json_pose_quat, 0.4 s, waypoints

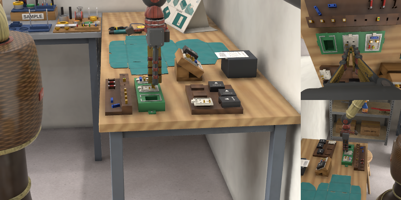R 581 16 67, 0 0 -100, -9 100 0, 6. Base. Camera 569 -1565 603, 0 93 -36, 100 0 -1
{"arm": {"position": [0.581, 0.016, 0.067], "rotation": [0.000, 0.044, -0.999, -0.002], "gripper": 0.006}, "base": [0.000, 0.000, 0.000]}

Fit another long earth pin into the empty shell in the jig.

{"arm": {"position": [0.581, 0.016, 0.062], "rotation": [-0.003, 0.040, -0.999, -0.001], "gripper": 0.016}}
